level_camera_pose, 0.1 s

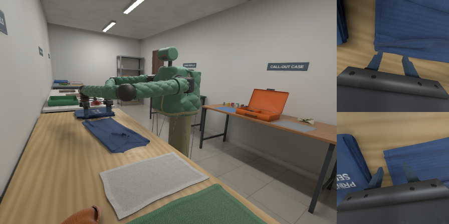R -544 384 1448, 0 100 0, 66 0 -75, 54. L -674 380 1284, 1 100 0, 60 0 -80, 54. Base. Camera 1264, 1 24 97, 100 -6 0
R364596612500600500566500425054 L332595571501600500560500420054 B500500500

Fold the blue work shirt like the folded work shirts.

R364602612500600500566500425054 L326602575500600500565500424054
